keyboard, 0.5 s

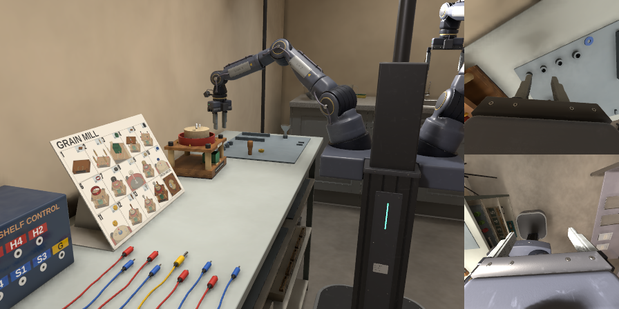R 889 75 1650, 0 100 0, 94 0 -35, 110. L -57 350 1778, 0 100 0, 75 0 66, 40. Base. Camera 474, 0 27 96, 100 0 0

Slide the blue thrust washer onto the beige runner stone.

L> d30 f45 w104 q8
